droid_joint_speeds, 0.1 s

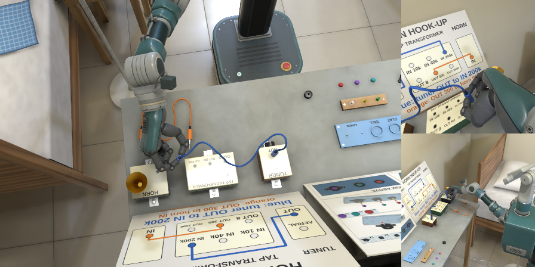R joints 14 33 18 93 45 -56 44, 624 -398 94, 56 55 -63, 73 -68 5, 3, tips 18 33 106, 18 58 107, 6 45 65, -10 42 58, -22 41 53. Torso joints 624. Camera 784 -353 835, -28 1 -96, 16 99 -3

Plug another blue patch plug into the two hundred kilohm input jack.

[0.11, -0.10, 0.03, -0.12, -0.08, -0.04, 0.26, 1.00, 0.000, 0.000, 0.000, 0.000, 0.000, 0.000, 0.000, 0.000, 0.000, 0.000, 0.000, 0.000, 0.000, 0.000, 0.000, 0.000]
